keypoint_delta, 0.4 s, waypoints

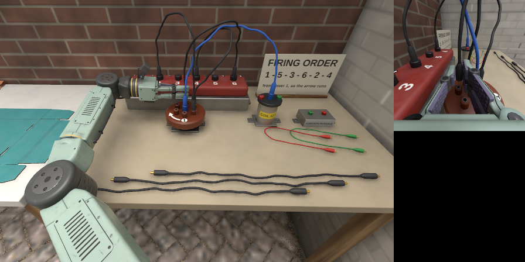R -47 325 607, 99 12 11, 12 -1 -99, 14. Base. Camera 1301, 0 65 76, 100 0 0

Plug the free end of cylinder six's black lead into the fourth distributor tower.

R500506502503501484499502512 B500500500
